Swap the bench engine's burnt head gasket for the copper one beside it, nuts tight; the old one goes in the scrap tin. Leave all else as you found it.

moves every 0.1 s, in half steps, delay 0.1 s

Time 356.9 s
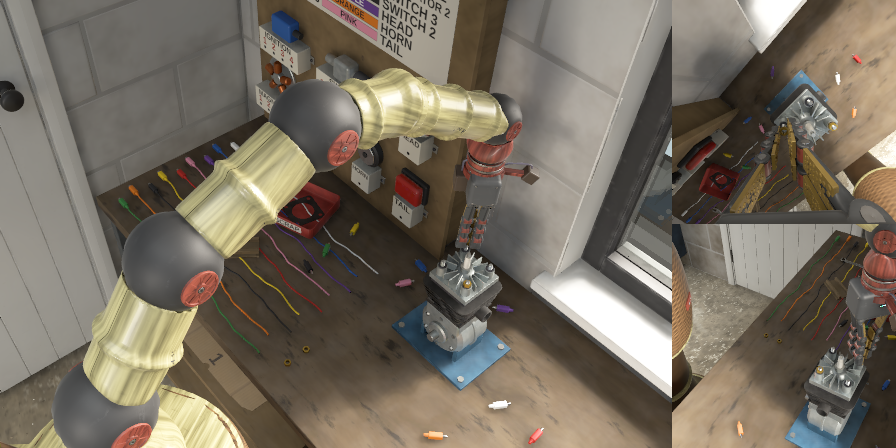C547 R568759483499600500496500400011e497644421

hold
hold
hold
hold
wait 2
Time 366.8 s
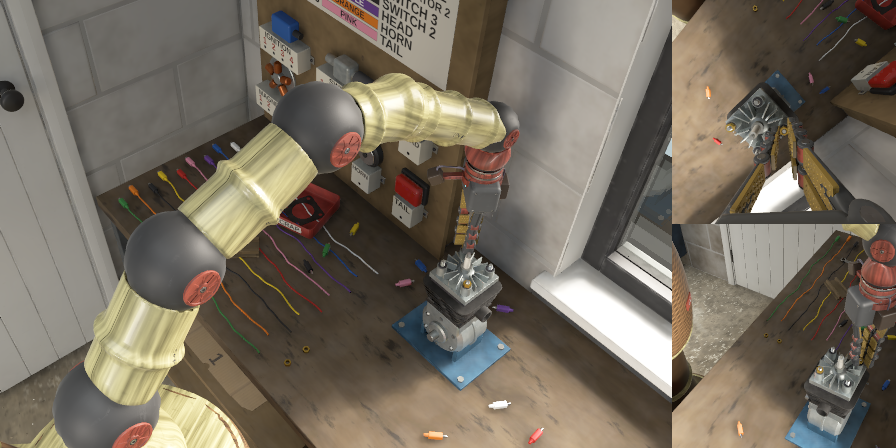C547 R568763483500600500509500600012e497645421

R495496498501614502500
R496496499500614500500
R496496499498616501500
R496496499501616502500
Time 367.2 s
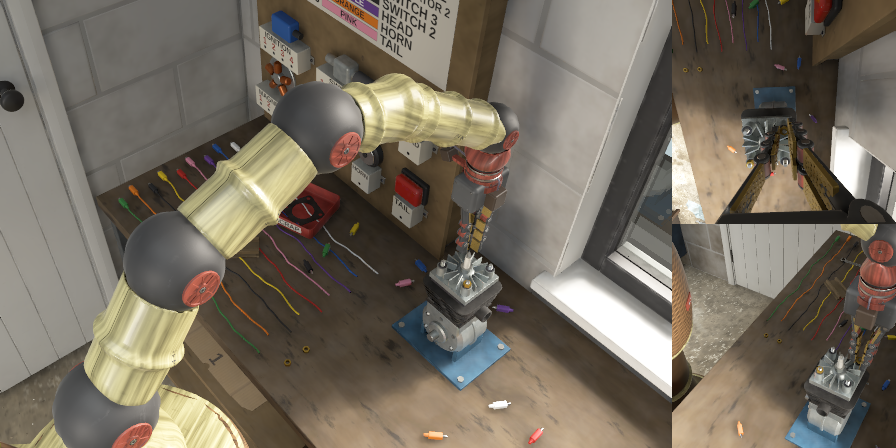C547 R568763483501600500582499557012e497645421

R496496499501614502500
R496496499501614502500
R496496499500608500510
R497496499500570500508
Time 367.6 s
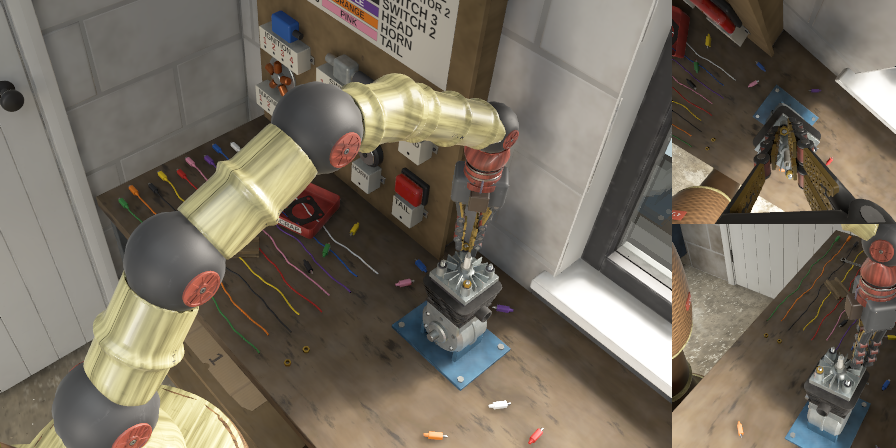C547 R568763483500600500597500474012e497645421

R497496499500528500500
R497496499500504500500
R497496499500488500500
R497496497500448500500
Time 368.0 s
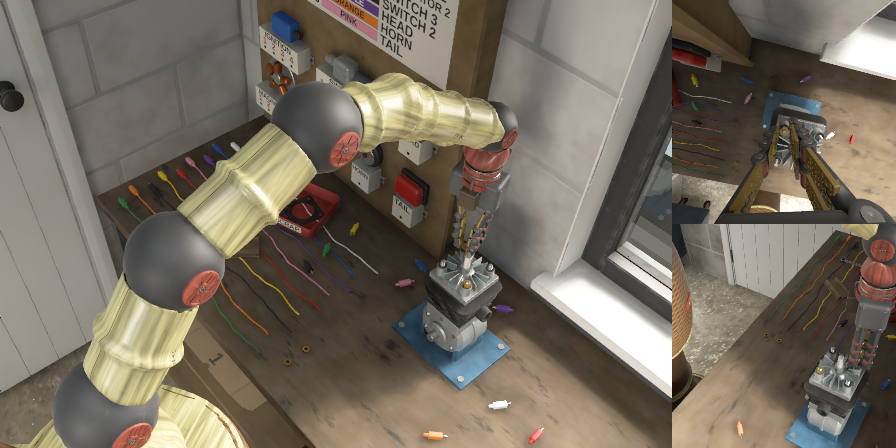C547 R567763484500600500584500445021e497645422

R497496497502408499500
R497496499502388499500
R497496499499384498500
R497496499499384498500
